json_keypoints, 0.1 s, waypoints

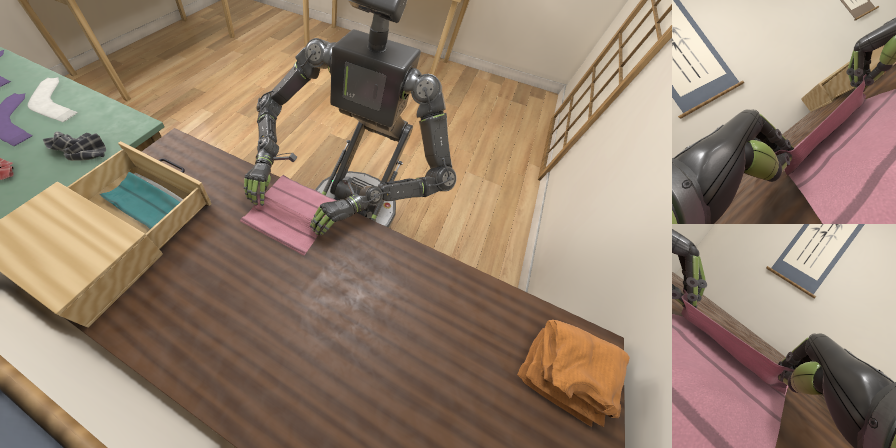R 605 -128 39, 68 30 -67, 62 26 74, 0, tips 12 50 123, 23 51 126, 2 54 127, -12 47 121, -28 49 110. L 599 91 42, 64 -37 -67, -58 34 -74, 0, tips 14 -41 121, 21 -47 125, 4 -45 124, -13 -46 122, -27 -48 109. Base. Camera 1072 392 886, -51 -24 -83, -49 87 5
{"right": {"points": [523.3, -163.8, 119.5, 598.5, -131.0, 31.3, 610.9, -125.8, 46.1], "thumb": [12.4, 50.0, 122.7], "index": [22.6, 51.3, 126.0], "middle": [1.8, 53.8, 126.8], "ring": [-12.3, 47.2, 121.4], "little": [-27.6, 49.2, 109.7]}, "left": {"points": [521.4, 134.9, 122.7, 593.0, 94.0, 35.0, 604.6, 87.2, 49.8], "thumb": [13.6, -40.6, 121.3], "index": [21.4, -47.3, 124.7], "middle": [4.4, -44.6, 124.5], "ring": [-12.6, -46.4, 122.0], "little": [-27.1, -48.4, 109.0]}, "base": [0.0, 0.0, 0.000]}

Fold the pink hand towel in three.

{"right": {"points": [536.3, -164.2, 131.6, 611.6, -131.3, 43.6, 623.9, -126.0, 58.4], "thumb": [21.5, 85.8, 99.2], "index": [18.1, 26.4, 113.1], "middle": [4.9, 38.4, 119.1], "little": [-27.6, 49.4, 109.7]}, "left": {"points": [534.4, 134.7, 135.8, 606.0, 93.7, 48.1, 617.6, 87.0, 63.0], "thumb": [20.1, -70.5, 104.7], "index": [17.7, -25.1, 112.0], "middle": [5.2, -34.8, 118.4], "ring": [-12.6, -47.2, 122.0], "little": [-27.5, -49.0, 109.0]}, "base": [0.3, -0.3, 0.000]}
